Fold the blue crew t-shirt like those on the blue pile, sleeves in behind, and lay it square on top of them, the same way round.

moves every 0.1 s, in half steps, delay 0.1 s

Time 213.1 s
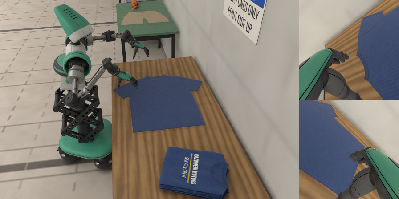C537 R457742604501600500598499521096t515488623i521606624m504606625r487607622l472604602e374751580 L476754731499600500402499478096t515512623i521394624m504394625r487393622l472396602e408734794

hold
R507496490500508500500
R517490475500522500500
R526488467500530500500
R529488462500532500500
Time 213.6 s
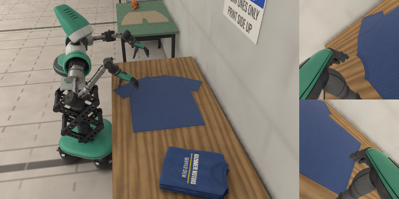C537 R459741600501600500599499511096t515488623i521606624m504606625r487607622l472604602e374750579 L476754731499600500402499478096t515512623i521394624m504394625r487393622l472396602e408734794

R527486461500532500500
R526486462500532500500
R526486462498532499500
R526486462498532499500
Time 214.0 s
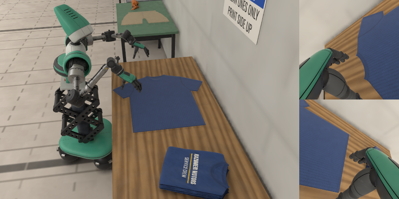C537 R465738592500600500599500487096t515488623i521606624m504606625r487607622l472604602e377745578 L476754731499600500402499478096t515512623i521394624m504394625r487393622l472396602e408734793

R528486463499532502500
R528488463499532502500
R526488462498532499500
R526486462498532499500
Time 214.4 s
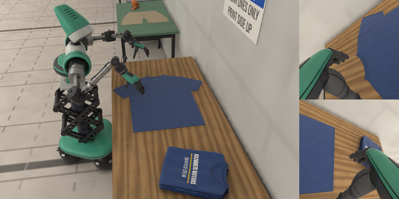C537 R471736584500600500593500463096t515488623i521606624m504606625r487607622l472604602e381738578 L476754731499600500402499478096t515512623i521394624m504394625r487393622l472396602e408734793

R525486464498530499500
R528486463500530500500
R528486463500532500500
R526486462498532499500
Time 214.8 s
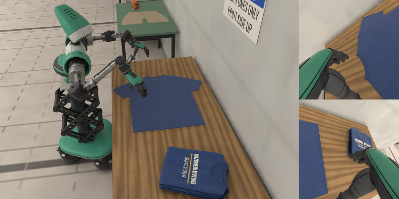C537 R477733576500600500582501443096t515488623i521606624m504606625r487607622l472604602e385731578 L476754731499600500402499478096t515512623i521394624m504394625r487393622l472396602e408734793

R518490474498524499500
R508494488
hold
hold
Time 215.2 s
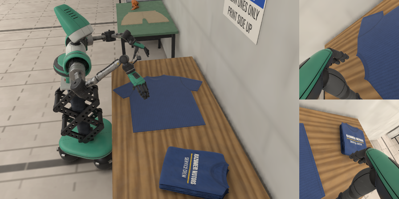C537 R481731571500600500573500432096t515488623i521606624m504606625r487607622l472604602e388725578 L476754731499600500402499478096t515512623i521394624m504394625r487393622l472396602e408734793

hold
R500500500 B500498500
B499494499
B498488498
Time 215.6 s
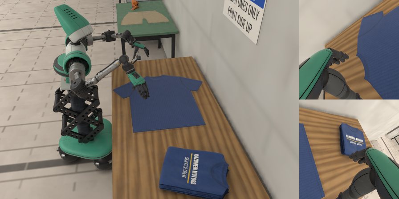C537 R481731571500600500573500432096t515488623i521606624m504606625r487607622l472604602e388725578 L476754731499600500402499478096t515512623i521394624m504394625r487393622l472396602e408734793

B497482497
L499498494 B496476497
B495471496
B494466495
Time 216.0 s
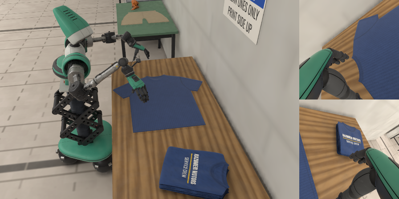C537 R480731561500600500573500431096t515488623i521606624m504606625r487607622l472604602e388725570 L477754721499600500402499479096t515512623i521394624m504394625r487393622l472396602e409734785

B494462494
B493457494
B492454493
B492451493
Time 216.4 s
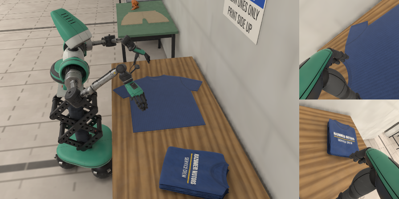C537 R478731541500600500572500430096t515488623i521606624m504606625r487607622l472604602e386725553 L478754701499600500402499481096t515512623i521394624m504394625r487393622l472396602e411734768

B492449492
B491447492
B491447492
B491447493
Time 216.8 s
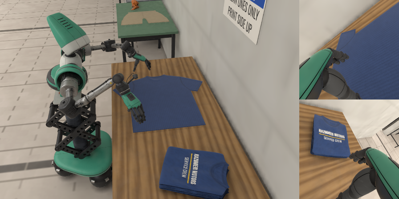C537 R475731515500600500570500429096t515488623i521606624m504606625r487607622l472604602e384725530 L479754675499600500401499483096t515512623i521394624m504394625r487393622l472396602e414734744

B491447493
B491448492
B492451492
B492454493
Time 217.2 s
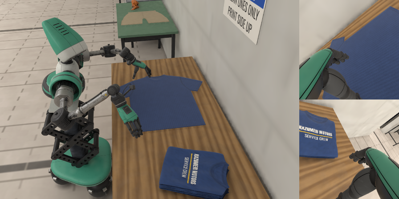C537 R472731489500600500568500427096t515488623i521606624m504606625r487607622l472604602e381725506 L479754648499600500401499485096t515512623i521394624m504394625r487393622l472396602e416734719

B493457494
B493461495
B494466495
B495470495
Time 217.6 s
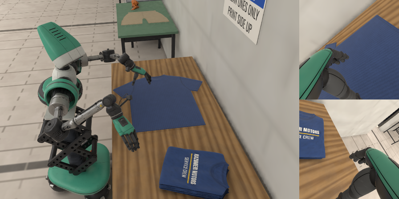C537 R469731468500600500567500426096t515488623i521606624m504606625r487607622l472604602e378725486 L479754628499600500401499487096t515512623i521394624m504394625r487393622l472396602e417734699

B496476496
B497482498
B498488498
B499493499
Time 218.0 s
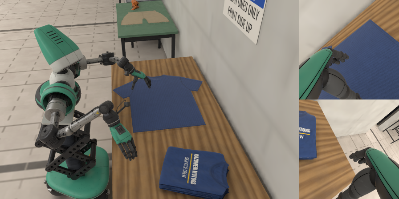C537 R467731457500600500566500425096t515488623i521606624m504606625r487607622l472604602e376725475 L479754616499600500401499488096t515512623i521394624m504394625r487393622l472396602e417734687

hold
hold
R500500507500498500500 L498500506m500501500r500501500
R500514534500492500500t500506501i500494501m500494500r500494500l500496502 L485508521t500494501i500506501m500506500r500506500l500504502
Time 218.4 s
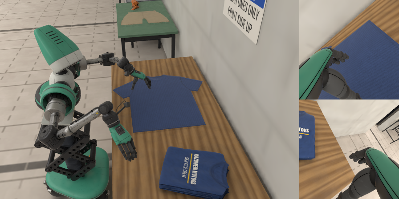C537 R467731456500600500566500425096t515488623i521606624m504606625r487607622l472604602e376725473 L479754616499600500401499488096t515512623i521394624m504394625r487393622l472396602e417734685

R502530564500484500500t500511501i500489501m500488500r500488500l500491504 L472516541t500489501i500511501m500512500r500512500l500509504
R502536582500480500500t500511501i500488501m500488500r500488500 L465520554t500488501i500512501m500512500r500512500
R502536584500480500500t500506500i500495500m500495500r500495500 L466520557t500494500i500505500m500505500r500505500l500504502
R502536584500480500500t500505500i500496500m500495500r500496500l501496502 L465520554t500495500i500504500m500505500r500504500l500504502
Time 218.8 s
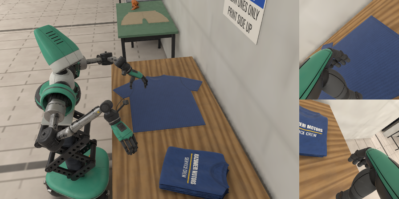C537 R467737470500600499575499433080t515499624i521594626m504595625r488595622l472596606e374729473 L473758625500600500401500488079t515500624i521406626m504406625r488406622l472404606e413736693

R504536583502482501500t500508501i500497500m500498500r500497500 L466520552t500492501i500504500m500502500r500503500
R503536580502482501500t500502500i500499500r500498500 L467520550t500498500i500501500r500502500
R502534574500482500500t500506500i500498500m500498500r500499500 L470518547t500495500i500502500m500501500r500501500e456502545
R501520547501488498500t500512500i500494501m500496500 L480512530t500502500i500499500l501501501
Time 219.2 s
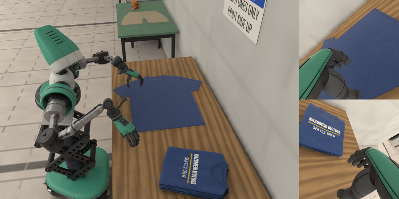C537 R468746488500600499583500444072t515505625i521591626m504592625r488592622l473593608e374730473 L466762636500600500401500488071t515495625i521409626m504408625r488408622l472407608e404740704

R500506517t500498500i500499500m500499500 L492504512t500502500
Ri500502500 Li500499500
Ll500499500
hold
